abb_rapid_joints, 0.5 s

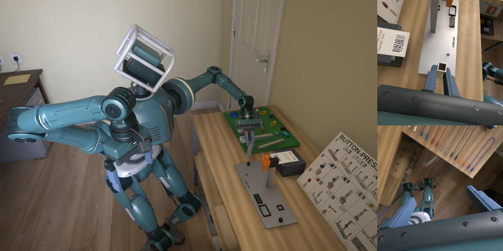R joints 2 132 25 98 -43 105 -156, 328 -351 437, 0 0 -100, 0 -100 0, 110. L joints -37 89 29 122 100 -49 155, 410 304 132, 38 -46 -80, -76 -64 1, 15. Torso joints 346. Base. Camera 748 -670 916, -49 67 -56, 82 57 -4
T_ROB_R: MoveAbsJ [2.0,131.8,25.4,98.3,-42.8,104.6,-156.1], vmax, fine, tool0;
T_ROB_R: g_MoveTo 110.0;
T_ROB_L: MoveAbsJ [-37.3,89.1,29.1,121.7,100.0,-49.2,155.5], vmax, fine, tool0;
T_ROB_L: g_MoveTo 14.8;
Set_torso [346.2];
Set_base [0.0,0.0,0.0];

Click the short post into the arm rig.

T_ROB_L: MoveAbsJ [-39.6,92.8,26.0,122.5,96.1,-36.1,163.2], vmax, fine, tool0;
T_ROB_L: g_MoveTo 0.0;
Set_base [0.0,-0.1,0.0];
